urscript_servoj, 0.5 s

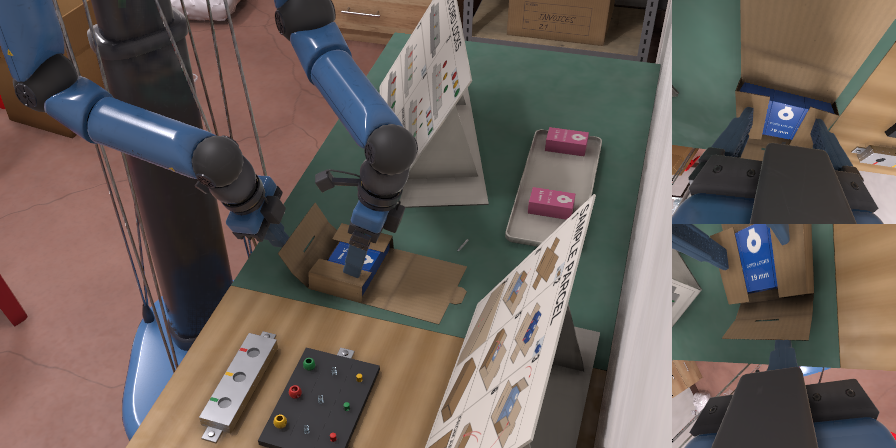R joints -30 -7 91 22 -76 -8, 333 23 64, -5 38 -92, 56 -75 -34, 0. L joints -8 7 74 10 -92 45, 423 129 48, -20 -15 -97, 61 -79 0, 84. Torso joints 837. Base. Camera 1336 -427 1012, -67 37 -65, 53 84 -6
servoj([-0.5250, -0.1193, 1.5939, 0.3758, -1.3324, -0.1455]) # right
rq_move(255) # right
servoj([-0.1330, 0.1296, 1.2941, 0.1782, -1.6051, 0.7785]) # left
rq_move(27) # left
set_torso([0.837])
set_base([0.000, 0.000, 0.0000])

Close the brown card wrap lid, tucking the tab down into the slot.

servoj([-0.3480, -0.0021, 1.3284, 0.7478, -1.2611, -0.5612]) # right
rq_move(254) # right
servoj([-0.1312, 0.1301, 1.2779, 0.1828, -1.5973, 0.7684]) # left
set_base([0.000, 0.000, -0.0001])
